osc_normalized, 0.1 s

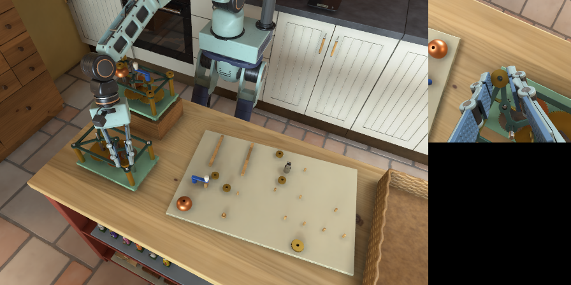R 760 -18 983, 28 23 -93, 64 -77 0, 26. Base. Camera 1120 446 1703, -58 -26 -77, -43 90 1

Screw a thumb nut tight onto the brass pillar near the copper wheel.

[0.004, -0.005, -0.018, 0.000, 0.000, 0.000, 1.00, 0.000, 0.000, 0.000]
